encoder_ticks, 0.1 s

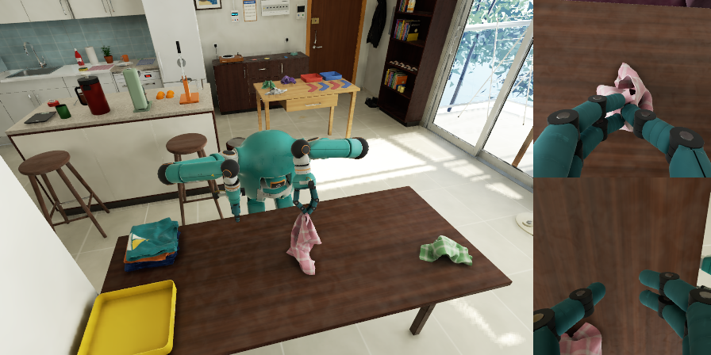R joints 128 86 -66 118 114 -102 -115, 430 -231 172, 0 0 -100, -100 0 0, 33, tips 0 -25 145, 12 25 147, -12 25 147. L joints 143 50 -72 92 -87 99 -16, 556 35 252, 39 1 -92, 1 -100 -1, 0, tips 0 9 145, 12 -5 146, -12 -4 147. Torso joints 313. Base. Camera 1296 -240 959, -81 14 -58, 20 98 -5
3500,3023,1299,3394,3351,887,745,33,0,-25,145,12,25,147,-12,25,147,3680,2617,1229,3095,1060,3171,1868,0,0,9,145,12,-5,146,-12,-4,147,313,0,0,2048

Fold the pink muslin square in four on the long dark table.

3500,3023,1299,3394,3350,886,745,34,0,-26,145,12,25,147,-12,25,147,3652,2634,1236,3178,1087,3167,1933,0,0,-2,140,12,3,143,-12,5,143,313,0,0,2048
